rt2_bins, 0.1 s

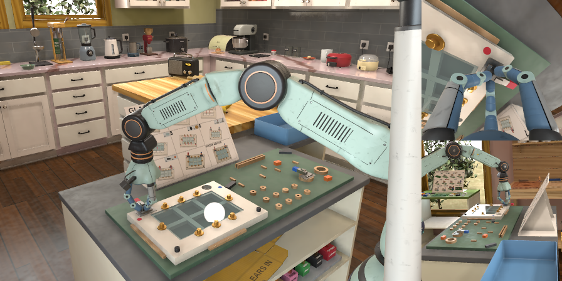R 565 307 53, 5 -1 -100, 100 0 5, 10, tips 0 -8 143, 16 4 146, -14 5 146. Base. Camera -227 728 586, 71 -60 -35, -64 -77 0

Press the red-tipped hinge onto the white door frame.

0 128 128 128 128 128 128 205 128 120 130 132 133 129 123 132 129 128 128 128
